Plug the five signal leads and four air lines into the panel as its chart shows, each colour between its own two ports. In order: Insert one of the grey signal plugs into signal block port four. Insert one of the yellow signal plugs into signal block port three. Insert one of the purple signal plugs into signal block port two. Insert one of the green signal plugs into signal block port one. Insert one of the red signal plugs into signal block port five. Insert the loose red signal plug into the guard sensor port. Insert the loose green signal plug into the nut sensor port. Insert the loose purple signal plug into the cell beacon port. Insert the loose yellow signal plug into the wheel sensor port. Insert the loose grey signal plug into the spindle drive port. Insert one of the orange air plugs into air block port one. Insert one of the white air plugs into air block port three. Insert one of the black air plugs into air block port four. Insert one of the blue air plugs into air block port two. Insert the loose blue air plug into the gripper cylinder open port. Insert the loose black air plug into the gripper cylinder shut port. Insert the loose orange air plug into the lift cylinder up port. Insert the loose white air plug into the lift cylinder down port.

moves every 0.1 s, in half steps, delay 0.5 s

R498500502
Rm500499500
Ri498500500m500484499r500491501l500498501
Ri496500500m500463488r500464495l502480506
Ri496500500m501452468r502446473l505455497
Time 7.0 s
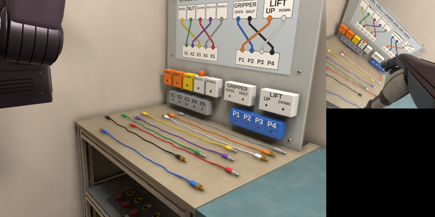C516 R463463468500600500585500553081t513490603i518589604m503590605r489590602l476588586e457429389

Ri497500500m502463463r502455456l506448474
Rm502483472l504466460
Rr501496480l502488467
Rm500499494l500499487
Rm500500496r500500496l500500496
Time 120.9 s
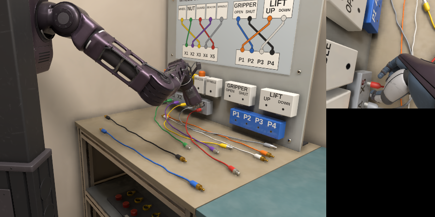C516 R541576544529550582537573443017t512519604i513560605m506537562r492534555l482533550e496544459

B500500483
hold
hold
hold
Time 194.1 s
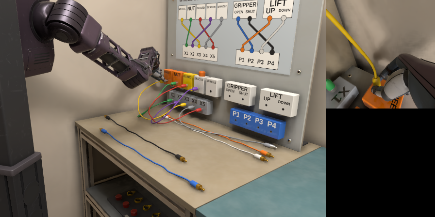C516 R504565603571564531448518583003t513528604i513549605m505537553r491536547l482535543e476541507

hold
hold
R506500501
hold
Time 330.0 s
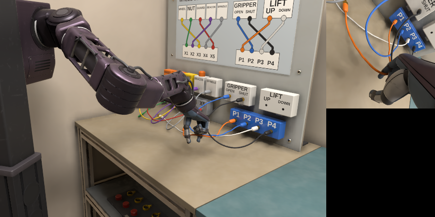C516 R527586464497598480580514558017t513519604i513559605m505536562r492534556l482533550e479531399

R492500503
R488500502e491508497
R486500502500498500500e487514498
R486500502e487514498
R486502502e487512498
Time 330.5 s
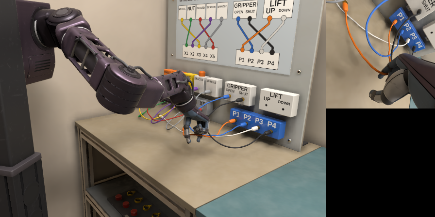C516 R527586464497598480580514558017t513519604i513559605m505536562r492534556l482533550e479531399

R486502502i500500501e487512498
R486502502e487514498
R486500500500498500500
R486500500
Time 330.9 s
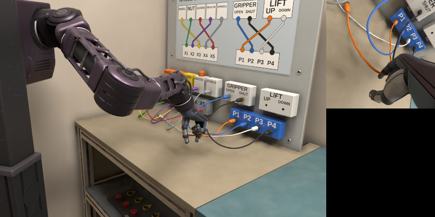C516 R525587464497598480580514558017t513519604i513559605m505536562r492534556l482533550e477533399

R486500502
R486502502
R486502502500498500500i500497499
R486500500
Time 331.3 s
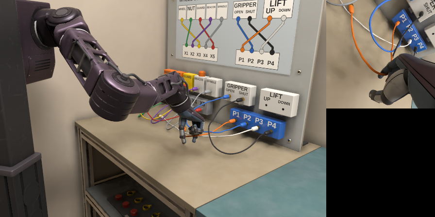C516 R523587464497598480580514559017t513519604i513561606m505536562r492534556l482533550e474536399

R486500500i500496499
R486502500
R484502501500498500500
R484502501
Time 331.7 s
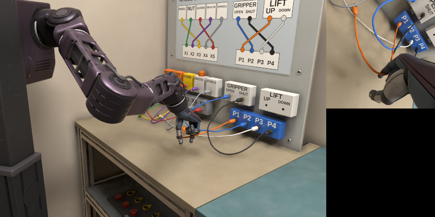C516 R520587464498598480579514559018t513519604i513562606m505536562r492534556l482533550e473536398

R484502499i500495499
R486502499
R486504499i500494499
R484504499500498500500i500493500
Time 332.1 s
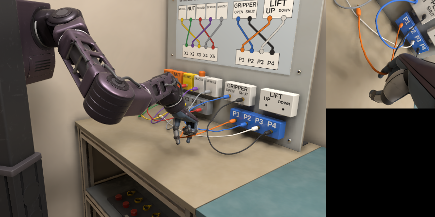C516 R518588464498598480579514560017t513519604i513561605m505536562r492534556l482533550e472536397

R483502497
R502496498500500500500
R506496499i500490499
Ri500490499
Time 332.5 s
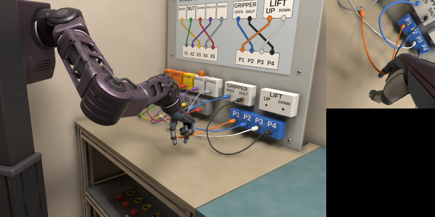C516 R516588464498598480578514561018t513519604i513562605m505536562r492534556l482533550e470537397

hold
Ri500492498
hold
hold
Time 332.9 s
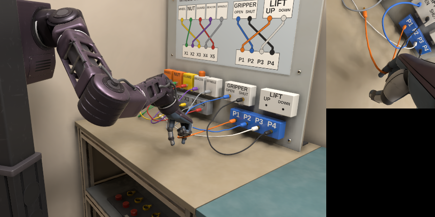C516 R515588464498598480578514562018t513519604i513562606m505536562r492534556l482533550e470537397

hold
R505510503505500491500t500492500i500503500e478526504
R514520510511500484500i500505500e459550509
R519524515515500479500i500507500e453554512
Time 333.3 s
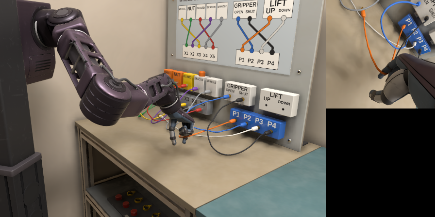C516 R516588464498598480578514562016t513519604i512559605m505536562r492534556l482533550e470537397

R522520519516500477500i500506500
R520510521519500472500t500499500i500505500
R514494522521500470500
R506466521515500479500m501501500
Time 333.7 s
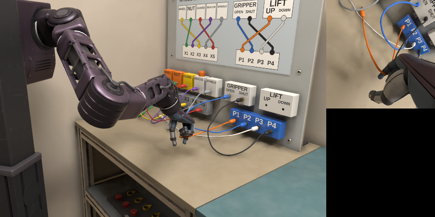C516 R517590465503599484578508562022t513514604i512561605m505536562r492534556l482533550e467541398

R500442520506500491500
R498430521
R497430519
R496454513500500500500
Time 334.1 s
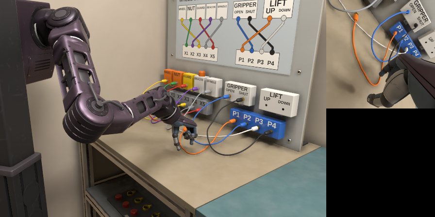C516 R522592469520598496578486562028t513511604i512567605m504536562r492534556l482533550e458550400

hold
hold
hold
hold
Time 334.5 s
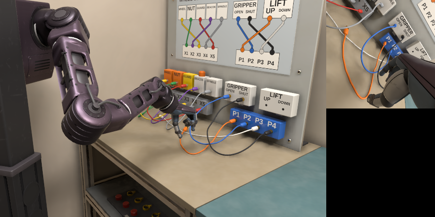C516 R522579473524597499577481561029t513511604i512568605m505537562r492534556l482533550e461548400

hold
hold
R501500504
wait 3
R498486513506504509500t500506500i500494500
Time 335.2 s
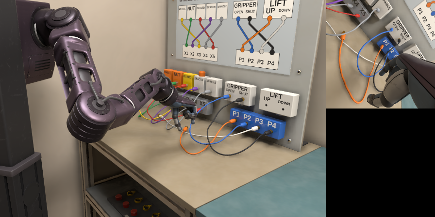C516 R522577473524597499577481561029t513511604i512568605m505537562r492534556l482533550e462548400

R498474525514508520500t500503500i500497500
R497470541524514532500t500512499i501488499m500500498r500500498l500500499
R497476549532520541500t500504500i500496500m499500500r500500499l500499500e544504529
R495484554539526546500t500503500i500496500r499500500e543498525
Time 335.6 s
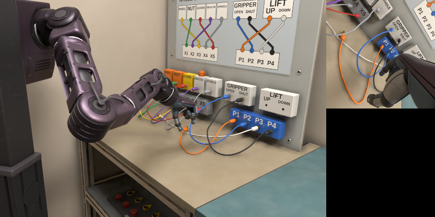C516 R522577474524597499577481561029t513511604i512568605m505537562r492534556l482533550e462548400

R493492554540532542500t500502501i500498501m500500501r500500501e527506524
R492504548539538534500e505516519
R489516543539544528500t500504499i500496499e480538524
R488530533538550518500t501517495i502484495m500500498r500500498l501501498
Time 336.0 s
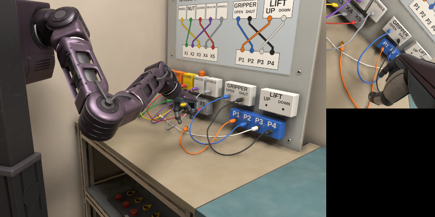C516 R521572481505599513585489551016t513519604i513559604m505537561r492534555l482533550e469548404

R488538524534556510500t500501500i500499500m500500501r500501500l500501500
R487550517529560501500m500500501r500500501
R488558512522560496500r500500501l500500501
R490558510515548493500i499504501e410554555
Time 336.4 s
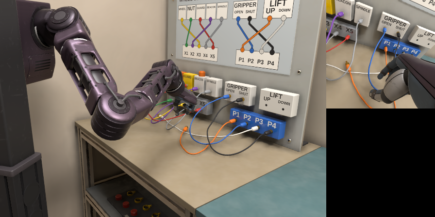C516 R519573491488591541596501527013t513521605i513557605m505537562r492534555l482532550e471551409

R494552509509532492500e445526532
R499534504503516495500e474510513
R498514502500506498500e491504506
hold
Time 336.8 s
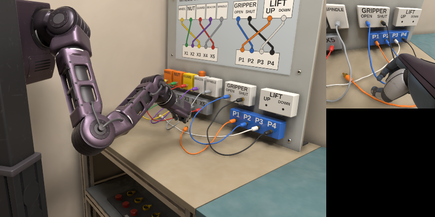C516 R518582495506579560599503487010t513523604i513555605m505537563r492534556l482533550e452568420

hold
hold
hold
R504510520500502500500e516502509
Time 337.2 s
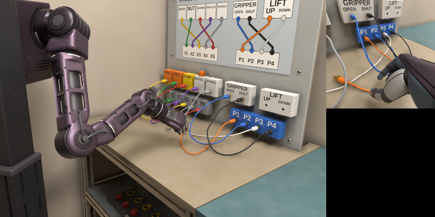C516 R518589496517577562596501473012t513522605i513557605m505537563r492534555l482533550e445572424

R509520539e528506519
R513524549500504500500e524510534
R512524547500504498500e514514542
R509524539e505514540
R506524532500502500500e504510532
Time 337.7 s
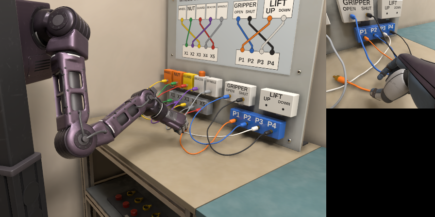C516 R518589496517577562596500472012t513522605i513557605m505537563r492534555l482533550e446572425

R505524526
R504522522
R502514514
hold
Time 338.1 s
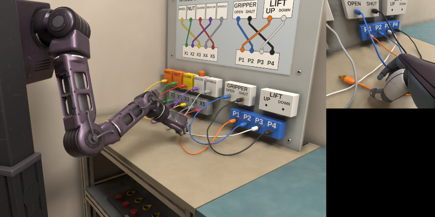C516 R520594505519577561595500470012t513522605i513557605m505537563r492534555l482533550e449574432

hold
Rt499505500i500495500
hold
Rt499506500i500494500
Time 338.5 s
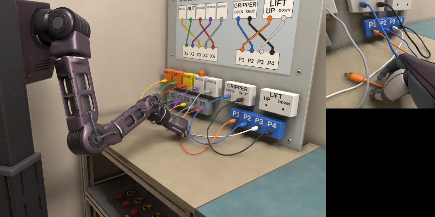C516 R522598510520577561595500470012t513522605i513557605m505537563r492534555l482533550e450575437

Rt499505500i500494500
Rt499505500i501494500
Rt499505500i501493500
Rt499506499i501493499
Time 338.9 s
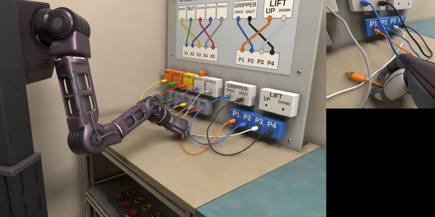C516 R522598510520577561595500470008t513525605i513554606m505537563r492534555l482533550e450575437

Rt499506500i501493499
Rt499506499i501494498
Rt499507499i501494498
Rt499509499i501495499
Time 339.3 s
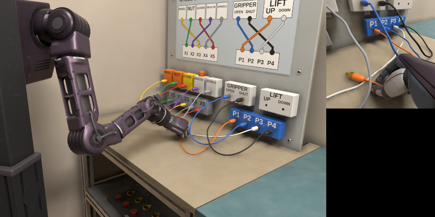C516 R522598510520577561595500470000t514530605i513548606m505537563r492534555l482533550e450575437

Rt499508498i501492498m500500499
Rt500513495i502486495m500500497r500500498l500500498
Rt500519493i503479492
Rm500500497r500500497l501500498
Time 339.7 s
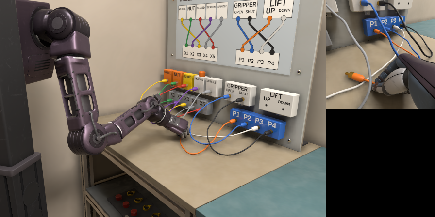C516 R522598510520577561595500470000t514532606i514546606m505537563r492534555l482533550e450575437

Rm500500497l501500498
Rr500500498
Ri502481492m500500497r500500498l500500498
Rr500500498l500500498
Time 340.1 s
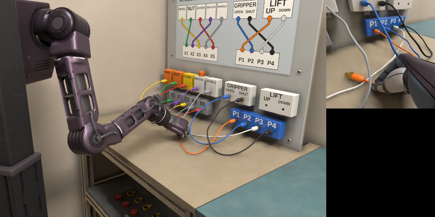C516 R522598510520577561595500469000t514532606i514544606m505537560r492534554l482533549e450575437

Rm500500497r500500498
Rr500500498l500500498
Rm500500498r500500498
Rm500501498r500501498l500501498
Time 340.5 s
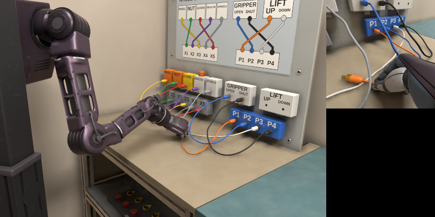C516 R522598510520577561595500470000t515533606i515546606m505537557r492534552l483533547e450575437

hold
hold
Rr499501499l500501499
hold
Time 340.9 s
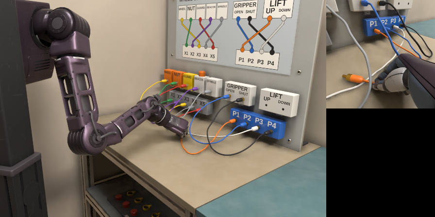C516 R522598510520577561595500470000t514534606i514546606m505537554r492533549l482533545e450575437

hold
Rr500501499
hold
hold
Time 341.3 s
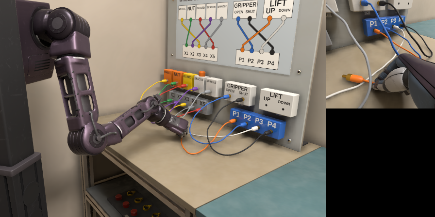C516 R522598510520577561595500470000t514534606i514546606m505538553r492535548l482534543e450575437

Rr500501500
hold
hold
hold
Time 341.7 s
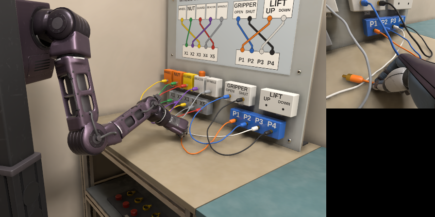C516 R522598510520577561595500470000t514534606i514546606m505538553r491536547l482535543e450575437

hold
hold
hold
hold
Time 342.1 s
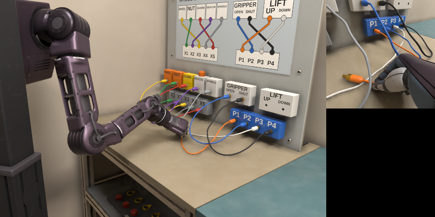C516 R522598510520577561595500470000t514534606i514546606m505538553r492536547l482535543e450575437

hold
hold
hold
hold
